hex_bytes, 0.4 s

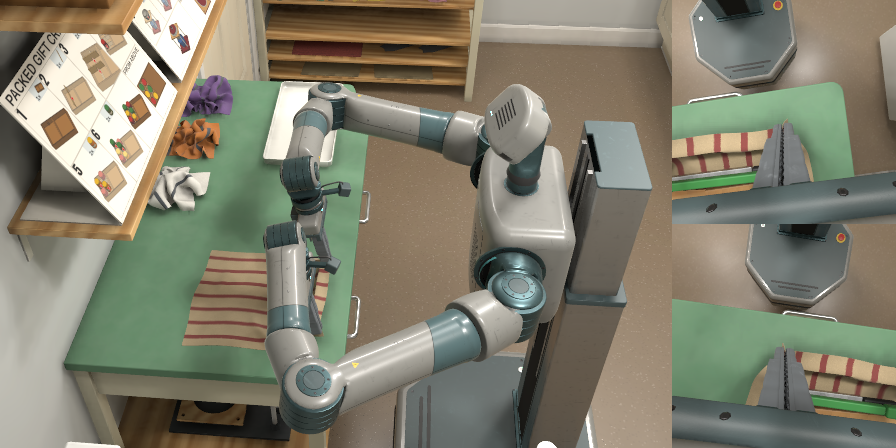R -45 1344 1302, 19 98 -2, -10 0 -99, 2. L -66 1345 1101, 19 98 -2, -10 0 -99, 2. Base. Camera 2195, -1 69 73, 100 2 0

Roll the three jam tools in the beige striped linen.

6FB80171F7FB9FA7FDF9370280671F7F69FC7FFF79800800800
